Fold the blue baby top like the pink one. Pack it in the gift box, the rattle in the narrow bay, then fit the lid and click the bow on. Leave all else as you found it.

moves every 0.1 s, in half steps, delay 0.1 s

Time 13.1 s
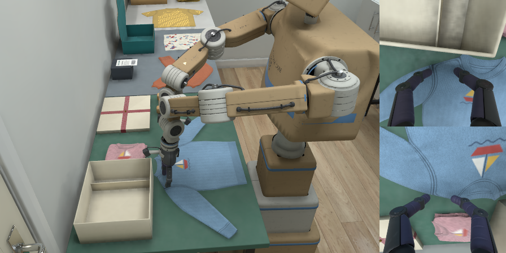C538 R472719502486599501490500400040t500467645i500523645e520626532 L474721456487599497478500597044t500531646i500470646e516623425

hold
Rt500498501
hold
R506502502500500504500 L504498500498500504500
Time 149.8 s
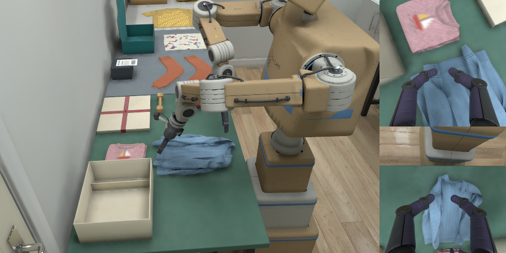C538 R530704510506599490503490401033t500475646i500524647e513609562 L469714489458590513530501595022t500520646i500481646e517622437

R435488532499498518500 L507486480498490498500
R435490530501498518500 L507488482498492500500
R431490532501496520500 L507486482500490500500
R433492528501496520500 L507486482500490498500
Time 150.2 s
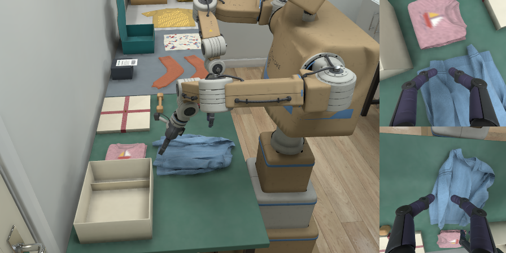C538 R513702518491599490507490401033t500475646i500524647e513605571 L471711485458590509523501597022t500520646i500481646e516620433

R428502513501498520500 L503492484500492498500
R426514493503498518500 L502498488
R423520485503496518500e495516472 L500500486500496498500
R423522485503496520500e495516470 L500500486500494498500
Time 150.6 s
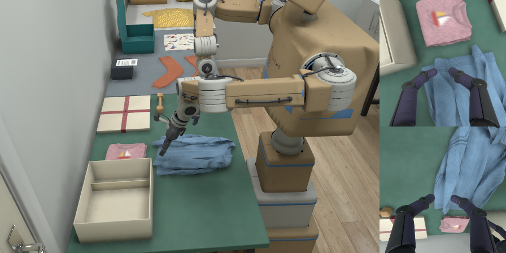C538 R498703520480597490510492401033t500475646i500524647e513606572 L471710482459591507518500598022t500520646i500481646e516619432

R423522485503496520500 L499500486500494500500
R423522485505496518500 L502500488498496500500
R423520485505496518500 L500500488498496500500
R429518485503496518500 L500500488500496498500
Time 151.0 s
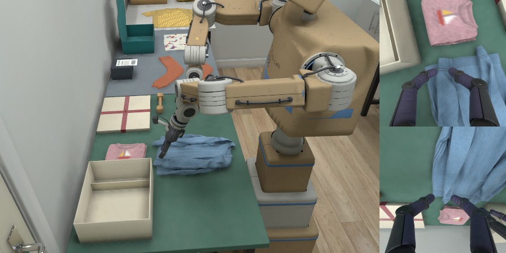C538 R481708517468594492514497401033t500475646i500524647e513610566 L470711479459591506515501599022t500520646i500481646e516620431

R456512490
R486504495500498506500 L502496498500498500500
L504496500
hold
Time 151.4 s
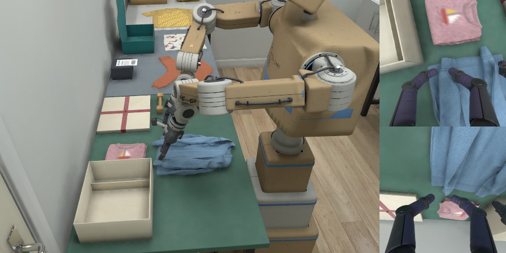C538 R470711515461592493516499401033t500475646i500524647e513614562 L470711477460591505513501599022t500520646i500481646e516620430

hold
L502498500
R502496498
R504496498
hold
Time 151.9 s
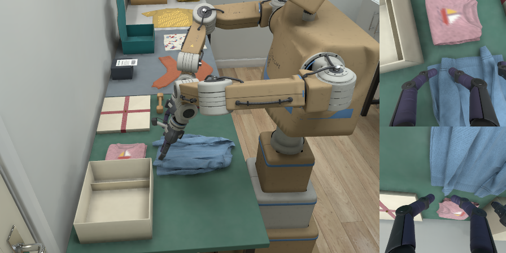C538 R471711515460592493516499401033t500475646i500524647e513614562 L470711477460591504512501599022t500520646i500481646e516620431

hold
hold
R484512491494502504500 L490512500506494504500t500497499i500504499
R467528483488502506500 L476528503510488508500t500494498i500509497
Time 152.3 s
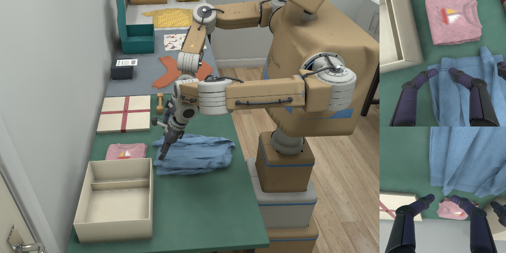C538 R470712515460591492516499401033t500475646i500524647e513614562 L470711478459591505512500599022t500520646i500481646e516620431

R459534481486500508500 L470536501512486510500t500498499i500503499
R461532483486500508500 L472534503512486510500t500501501i500497501
R478526489 L484526501508490508500t500503501
R494520494496500502500 L496520500
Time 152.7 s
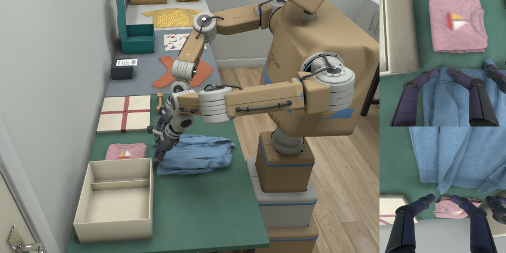C538 R462719511456588485515491402033t500475646i500524647e514622561 L463719478454588508502492600017t500518646i500484646e517627431

R500516498 L502518500
R500516500 L502516500
R500518500 L500516500
R500516500 L500516500
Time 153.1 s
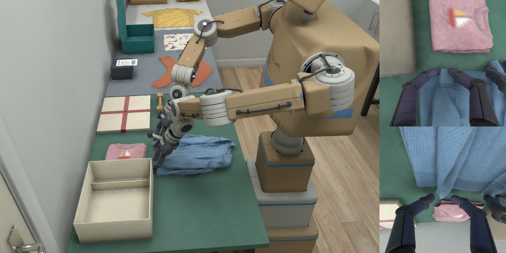C538 R461723510455588484515490402033t500475646i500524647e514626559 L463723478453588508501492600020t500519646i500482646e518630432

hold
hold
R504502500t500505500i500495500 Lt500496500i500503501
hold
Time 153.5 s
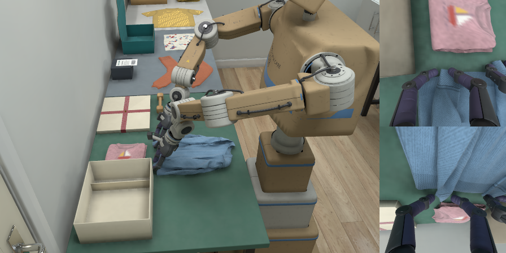C538 R461725510455588484515490402032t500476646i500524647e515628559 L462725478452588508501492600019t500519646i500483646e518632433

Ri500495500 Lt500496500i500503501
Rt500504500i500495500 L504502502t500496500i500504500
Rt500504500i500495500 Lt500496500i500505500
Rt500504500i500495500 Lt500496500
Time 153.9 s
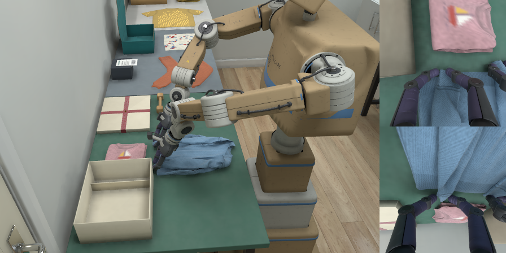C538 R461725511455588484515490402020t500481646i500518647e515628559 L462725478452587508501492600011t500513646i500486646e518632433

Rt500504500i500495500 Lt500496500i500504500
Rt500504500i500495500 Lt500496500i500504500
R506500500t500504500i500495500 L504500500t500496500
Rt500504500i500494500 Lt500496500i500503501
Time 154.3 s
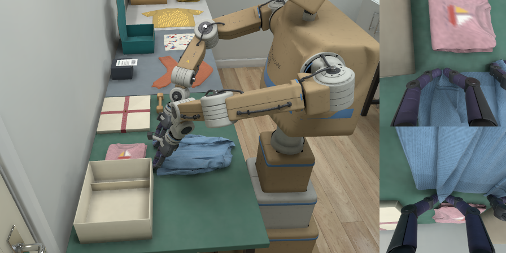C538 R461725511455588484515490402010t500485646i500512647e515628559 L463725478452588508501492600001t500508646i500490646e518632433

R506500500t500504501i500494500 L506500500t500495500i500503501
Rt500504500i500494499 Lt500494500i500504501
Rt500505500i500494499 Lt500496499i500503500
Rt500506499i500493499 Lt500494497i500507497
R506500498 L506502500t500490495i500513495
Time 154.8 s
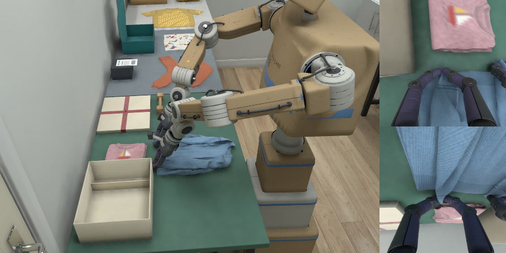C538 R461725511455588484515490402002t500489647i500508648e515628559 L463725478452587508501492600000t500507648i500491647e518631433

Rt500504498i500493497 Li500513495
Rt500509496i500488494
Rt500510496i500486493
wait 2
R506500500 L506500500
Rt500514494i500481491 Lt500486494i500518492
R506498500t500519491i500475486 L506498500t500482491i500524488
R506496500 L506496500t500482490i500525487
R504492500 L504492498t500482490
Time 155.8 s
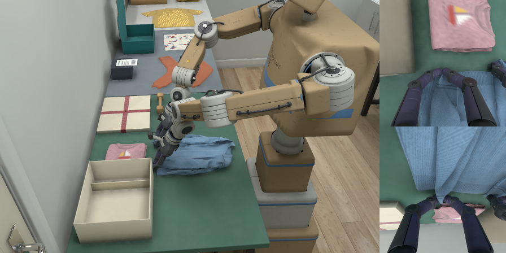C538 R461725510455588484515490402001t500489647i500506647e515627559 L463725479452587508502492600000t500506647i500491647e518631433

R502488502i500475486 L502488498
R502482502t500515494i500481491 L502482498t500486493i500519491
R502478500t500511496i500487494 L504478500t500490496i500513495
R502472500 L504474500
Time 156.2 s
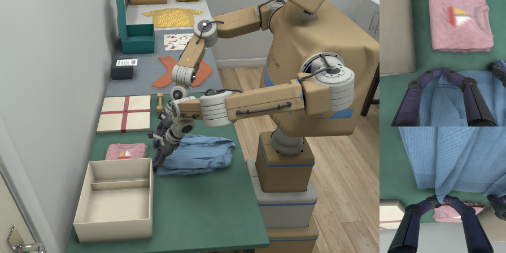C538 R462723511455588484515490402001t500489647i500506647e514626560 L463723478452588508502492600000t500506647i500491647e518630432

R502470500 L502470500
R504480500i500486494 L502480500t500490495
hold
hold
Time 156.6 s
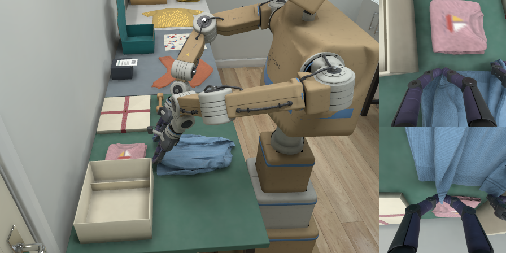C538 R462718511455588484515490402001t500489647i500506648e514623561 L463718478452588508502492600000t500506647i500490647e517627431

hold
hold
R516476505504498500500 L514474492496506498500
R528454511510494498500 L527452485492512496500
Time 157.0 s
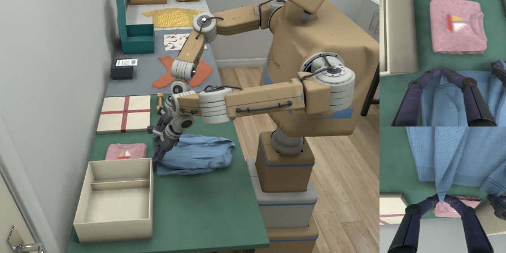C538 R462718511455588484516490402001t500489647i500506648e514623561 L464718478453588508502492600000t500506647i500490647e517627431

R534444513512492498500i500485493 L531442481490514496500t500489495i500515494
R537444515512492498500t500513494i500483492 L533442481488514494500t500487494i500517493
R535444515512494498500t500515493i500481490 L531444481488512494500t500486493i500519491
R535444515514492498500t500516493i500479489 L531442481488514494500t500484492i500521490
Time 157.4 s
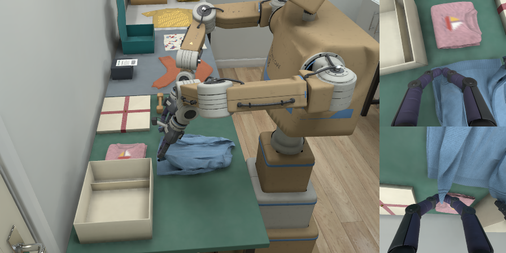C538 R469707514457590489521498402001t500489647i500506648e513614565 L470707474456590506512499599000t500506647i500491647e515618426

R533450523516482495500t500517492i500477488 L533450475486518495500t500483491i500523488
R531454531516474493500t500519491i500475486 L535454469486522493500t500482490i500525487
R529456535518470493500 L535456467486526491500
R529456537518468493500 L535456465486526491500
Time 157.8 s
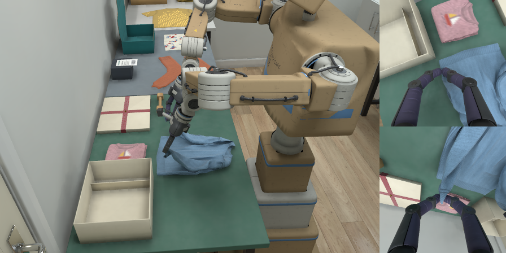C538 R475697519461592492535507406000t500489647i500506647e513605568 L476696469460592503526508596000t500506647i500491647e515609421

R529456537518468493500 L535456465486526491500
R529458537518468493500 L535456467486526491500
R531456537520468493500 L535456467484526491500
R529460535518470493500 L533460465486526491500
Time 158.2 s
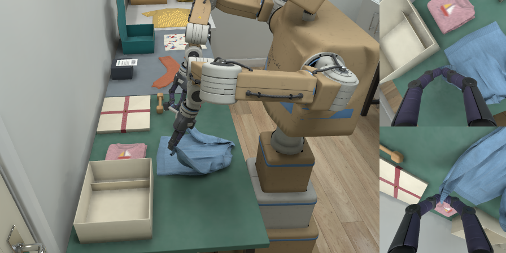C538 R481688527467594496556516419000t500489647i500506647e515595574 L483688461466594501545515588000t500506647i500491647e517600414

R519476535516470493500e511472518 L523476465488522492500e511462484
R509494536514470494500e509484518 L513494464488518492500
R505504538512472496500t500517492i500478488 L507502464490516494500t500484492i500522489
R505506538512472496500t500512495i500484493 L507504462490516494500t500489495i500515494
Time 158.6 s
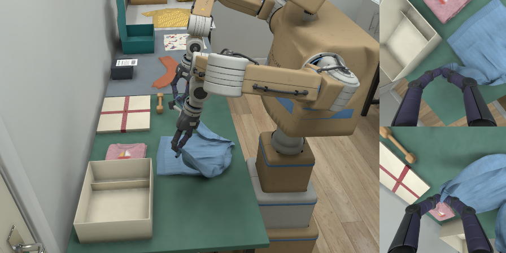C538 R485685535471596499573522435000t500489647i500506647e518589578 L487684454470595497559520578000t500506647i500491647e519593411

R505504536512472496500t500510495i500487494 L509504462490516494500t500490496i500513495
R505504536512472496500 L509504462490516494500
R505504538512470496500 L509504464490518494500
R507506538512470496500t500511496 L507504464490518494500t500490495
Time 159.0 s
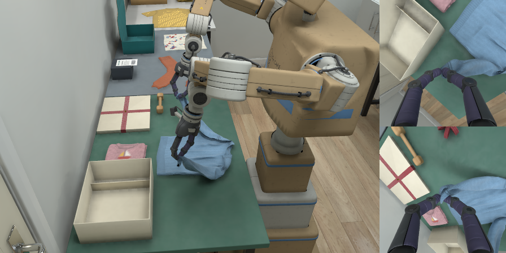C538 R485686542474597501586524454001t500489647i500506647e519589583 L488686446474596494569523569000t500506647i500490647e520593406

R507506538512470498500 L507504464490516494500
R505506536512472498500 L507506464490516496500
R499512532510472498500e501520522 L505514466490512498500
R495522530510472498500e499528524 L501522466492508498500
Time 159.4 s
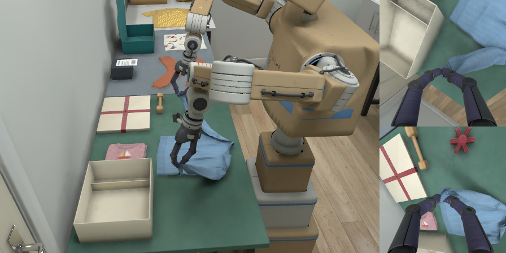C538 R486688550476597504594524476001t500489647i500506647e520589588 L489688438476597490577525558000t500506647i500490647e521593402

R493528530510472498500e497534520 L497526468492506498500
R493528528510472500500e497536516 L497526468492506498500
R493526528510472500500e499532516 L497524468492506500500
R493526528510474500500e501528516 L497526468492506500500
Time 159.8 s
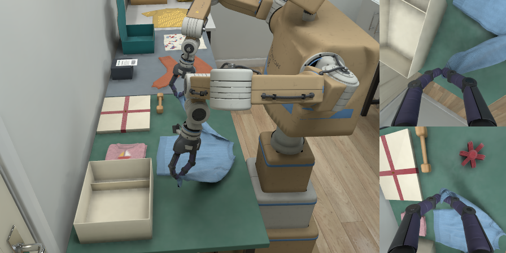C538 R484695557477597506597524498001t500489647i500506647e520595592 L488694431477596486580528553000t500506647i500490647e521596400

R493526528510472500500e501528514 L497526468492508498500
R495524526508474500500e500524510 L497524470494506498500
R497514516506484500500e500514506 L499514480496504500500
R500504506 L502504492
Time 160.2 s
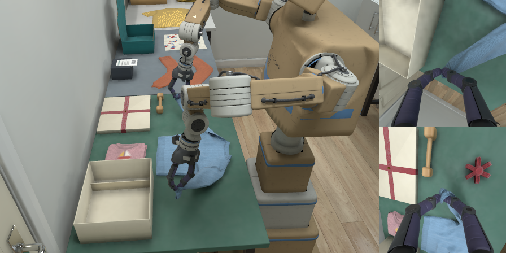C538 R483700563476597507596522518001t500489647i500506647e520601596 L487699424477596482583529548000t500506647i500490647e521600398

hold
hold
hold
hold
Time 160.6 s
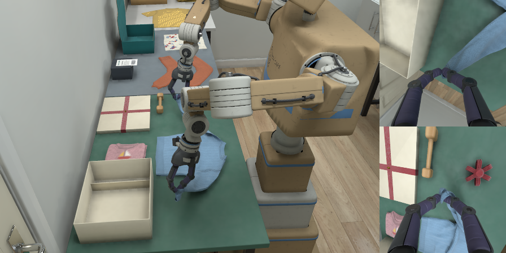C538 R482701563476597508596522519001t500489647i500506647e520601596 L487700424476595482583530547000t500506647i500490647e521600398

hold
hold
hold
hold
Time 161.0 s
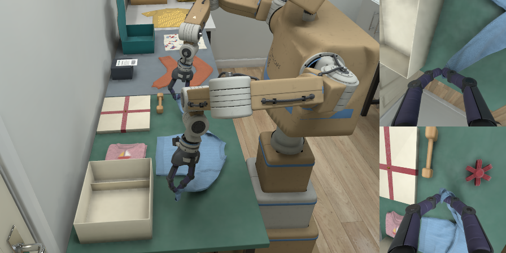C538 R482701563476597508596522519001t500489647i500506647e520601596 L487700424476595482583530547000t500506647i500490647e521600398

R498506508504486498500 L500506490
R495516516510472498500e498516500 L495516480498500500500
R495520518512468498500e498524502 L495522476496500500500
R495520518512468498500e496526498 L495522476
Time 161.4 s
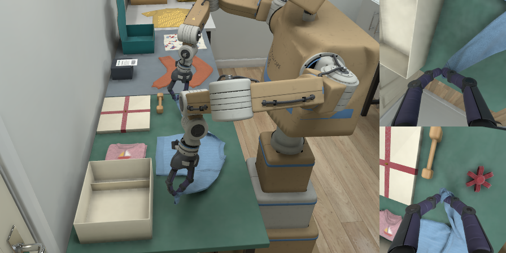C538 R482703565476597509593520532001t500489647i500506647e520603596 L486702421476595481583530547000t500506647i500490647e521601397

R495520518514468498500 L495520476498498500500
R495520518514468498500 L495520476496498500500
R495524514512470498500e496526496 L495524480
R494528512510472498500e498530498 L496530486498500502500
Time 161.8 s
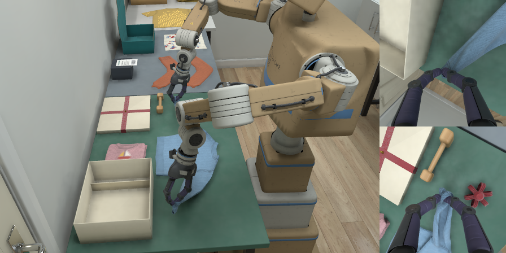C538 R480708569476596513583513554001t500489647i500506647e520606595 L485707416477595478583531547000t500506647i500490647e521605397

R494528512510474498500e498528494 L496532488496500500500
R494528510510474498500e496526490 L496532488496500500500
R494528510510474498500e498528492 L496530488e493520514
R496526510510476496500e498528492 L496530488498500502500e493516518
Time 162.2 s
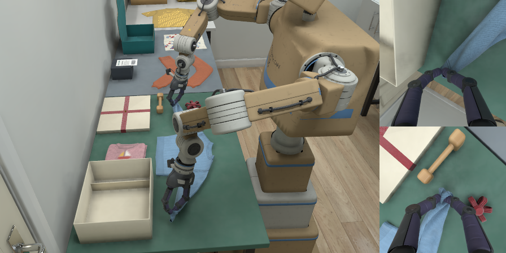C538 R478715571476596515571506570001t500489647i500506647e519612595 L483715414477594476583532546000t500506647i500490647e520610398

R498512506506486498500e498516492 L496514494498500502500t500489495i500515494
Re498504494 Lt500490495i500514494
R502498500
L504498500
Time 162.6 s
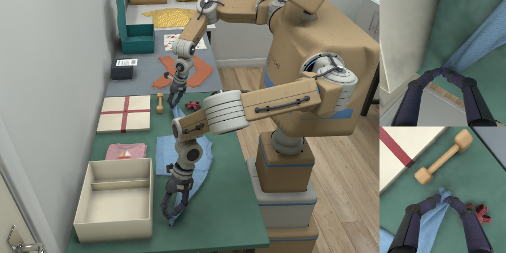C538 R477718572476596516564503577001t500489647i500506647e519615594 L482718413476594475582533546000t500506647i500490647e519612400

hold
hold
R502496502 L502496498t500491496
R502494504t500504497i500494497 L502496496t500497497i500507496
R502494504t500493499i500508499 L502494496t500510499i500494499
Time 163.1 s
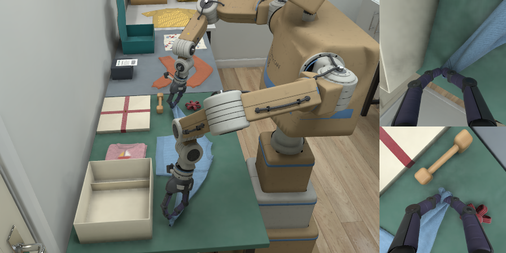C538 R477718573476596516564503576001t500489647i500506647e519615594 L482718412476594475582533546000t500506647i500490647e519612400

R502494504t500486499i500518499 L502494496t500518499i500485499
R502492504t500485500i500520500 L504492496t500519500i500483501
R502492504t500491499i500514500 L504490498t500511500i500488500
R502490504t500497500i500506500 L502490498i500495500
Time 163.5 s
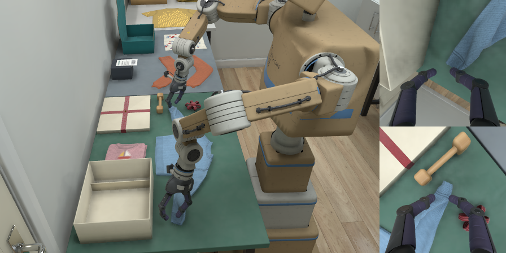C538 R477717573476596516564503577031t500475646i500522646e519615595 L482717412476594475582533546031t500525646i500477647e520611399

R504486502500498500500 L504488498502498500500
R514472496500490498500 L510472506506490502500
R522458487500482498500 L516456513512480506500
R525450483500478498500 L519450517514476505500
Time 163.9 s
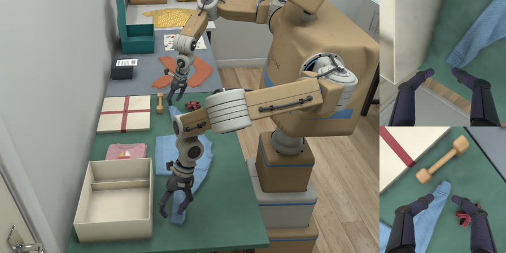C538 R479713573476596515560502580036t500473646i500526646e520613596 L483713412477594477580532551035t500526646i500475646e520609397

R527452479502476496500 L521454521516474505500
R529470463500476496500 L523472537516472501500
R530490447498478494500 L526490557514470500500
R532502439496480494500 L531500571514468498500
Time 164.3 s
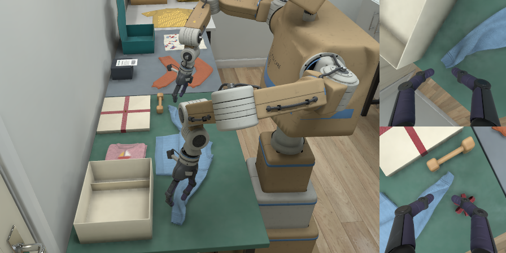C538 R484706567476596511546501589036t500473646i500526646e521606598 L488706419478596483566527569035t500526646i500475646e523604393

R534504439496480494500 L531502571514470498500e483506539
R536502437496478496500 L531502571516470497500
R534500437496478496500 L532500569516468499500
R534502437496478494500 L532500569516468499500
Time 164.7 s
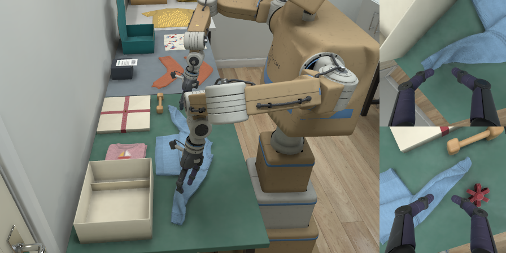C538 R491707553478597505531502595036t500473646i500526646e518607592 L494707434482598489549518585035t500526646i500475646e519605401

R534502437496478494500 L530502569516468497500
R534502437496478494500 L531502571516468497500
R534500439496480496500e489504460 L530500569516470499500
R534502439496480496500e491502458 L530502569516470499500
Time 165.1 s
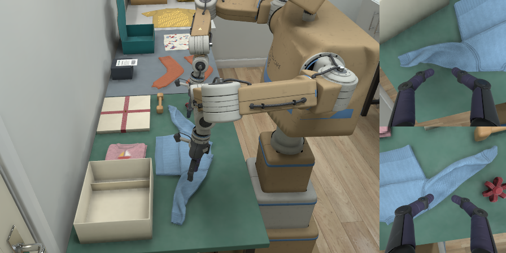C538 R497708540482598499516504599036t500473646i500526646e516608585 L500707449485599496528508596035t500526646i500475646e517609407

R534502437496478494500 L530502569516468497500
R534502437496478494500 L531502571516468497500
R532502443496480496500 L528500565514472499500
R519498465496488498500 L519500539510482500500
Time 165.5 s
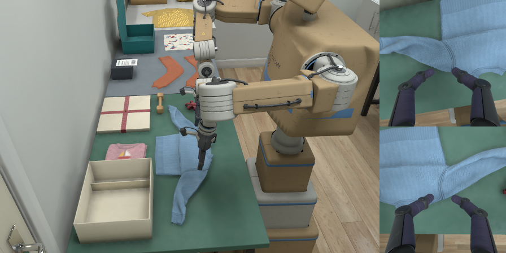C538 R504709526486599494501506600036t500473646i500526646e514609576 L506708465486599504505497600035t500526646i500475646e516613414

R508496488 L508498514
hold
hold
hold
hold
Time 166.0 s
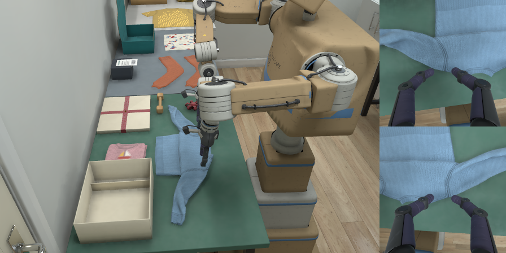C538 R506709523487599492497508600036t500473646i500526646e513610573 L508709468486599506500493600035t500526646i500475646e515614417

R502520494504500500500 L500520508496500500500
R502542488508500500500 L499542518492500500500
R499552484510502500500 L497550522490498500500
R499546486508502502500 L497546518490498500500
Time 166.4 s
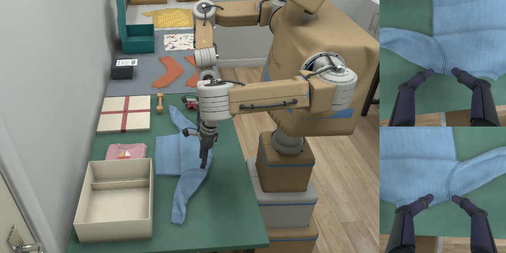C538 R506715521487599496497504600036t500473646i500526646e513613569 L507715470486599503499497600035t500526646i500475646e515617421

R502534492 L500534510
R502520496 L502520504
R502514500 L502514500
R502514500 L502514500
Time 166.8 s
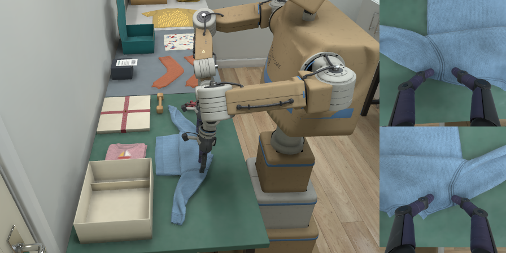C538 R505722520487599498498501600036t500473646i500526646e513619563 L507722472486599499499501600035t500526646i500475646e516623428

R502514500 L502514500
R502514500 L502514500
hold
R504502500i500500501 L504502498
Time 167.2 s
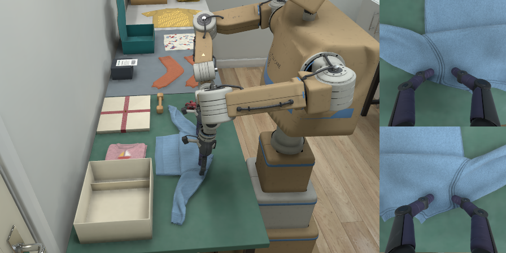C538 R505725520486599498498501600036t500474646i500526646e514622563 L507725472486599499499501600035t500526646i500474646e516625429

R512502498 L512502496
R522502495t500501500 L522502491
R530502493 L528502489
R532502491 L530502489
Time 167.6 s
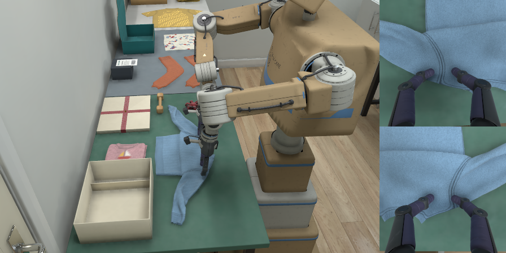C538 R507725519486599498498501600034t500474646i500525646e514622563 L509725471486599500498500600034t500526646i500475646e516626428

R532502491 L530502489i500499501
R530502493 L528502489
R528502493t500499500 L528502489
R530502493i500502502 L530502489i500498501
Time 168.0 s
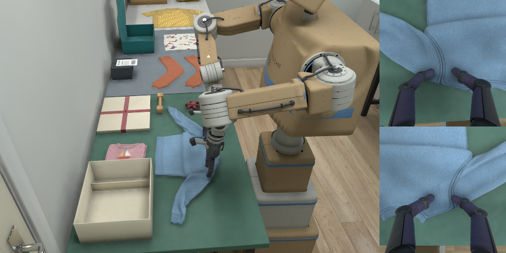C538 R513725518486599498498501600033t500475646i500525646e514623561 L514725470486599500499500600034t500526646i500476646e517626426

R530502495 L530502491t500500501
R530502497 L528502493
R530502497t500499500 L528502493i500497501
R530502497i500503501 L528502493
